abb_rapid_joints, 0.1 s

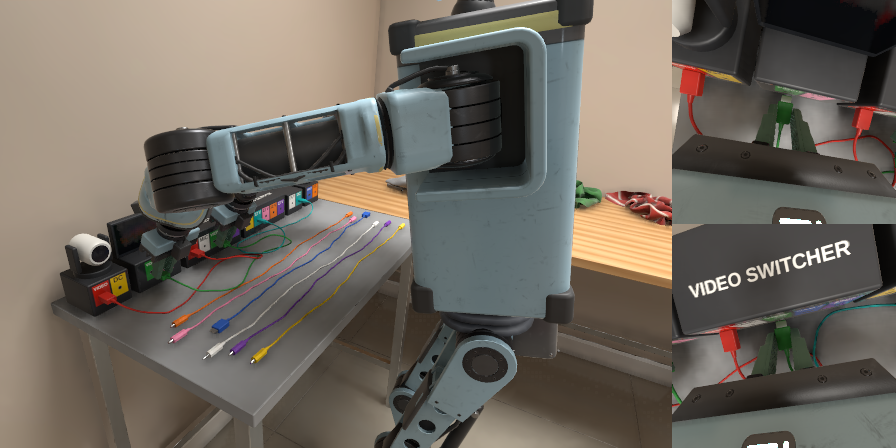R joints 82 8 -98 68 50 -67 82, 577 -39 850, 42 -7 -90, -17 -99 0, 20. L joints 88 25 -107 74 62 -49 54, 605 154 854, 42 -7 -90, -16 -99 0, 20. Torso joints 505. Base. Camera -19 771 1320, 31 -87 -39, -94 -35 4
T_ROB_R: MoveAbsJ [81.7,8.2,-98.1,67.6,49.9,-67.3,81.6], vmax, fine, tool0;
T_ROB_R: g_MoveTo 19.9;
T_ROB_L: MoveAbsJ [88.3,25.1,-107.1,73.7,62.4,-48.5,54.4], vmax, fine, tool0;
T_ROB_L: g_MoveTo 19.8;
Set_torso [504.8];
Set_base [0.0,0.0,0.0];

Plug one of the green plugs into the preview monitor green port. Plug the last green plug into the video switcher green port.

T_ROB_R: MoveAbsJ [81.6,7.4,-97.7,64.8,50.5,-66.4,79.7], vmax, fine, tool0;
T_ROB_R: g_MoveTo 0.0;
T_ROB_L: MoveAbsJ [88.0,23.8,-106.5,70.8,63.8,-48.2,52.2], vmax, fine, tool0;
T_ROB_L: g_MoveTo 0.0;
Set_base [-0.1,0.0,0.0];
